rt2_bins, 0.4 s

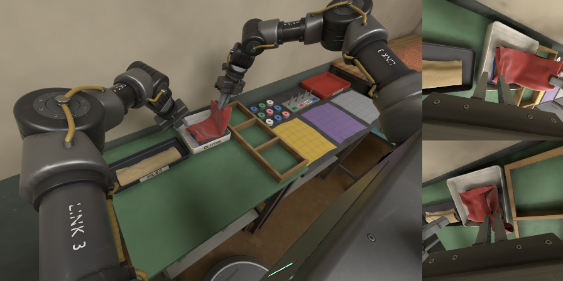R 632 -261 133, 6 30 -95, -8 -95 -31, 8. L 637 -77 105, 9 -43 -90, -9 -90 42, 21. Base. Camera 161 175 615, 52 -43 -74, -60 -80 5

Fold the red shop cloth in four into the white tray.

0 128 128 128 128 128 128 245 124 149 148 125 128 127 206 128 128 128
